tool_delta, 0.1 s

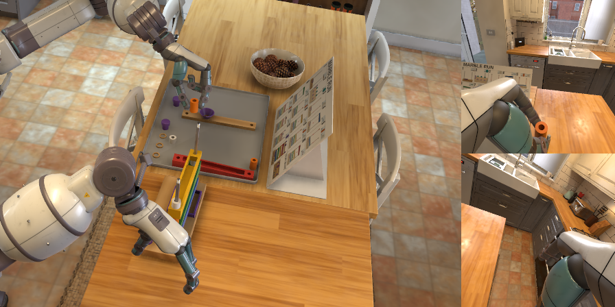R -13 1056 833, 0 100 0, 85 0 -52, 119, tips 21 -14 152, 30 130 154, 6 130 155. L 24 1017 1366, 13 82 -56, -97 0 -23, 8, tips 22 -38 153, 24 -75 155, 8 -56 79. Base. Camera 1345, 8 65 75, 99 -12 0

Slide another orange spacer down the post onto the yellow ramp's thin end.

R499501501500500500500t500500500 L511492520500500500492t501493498i501506498m500500500 B500500500
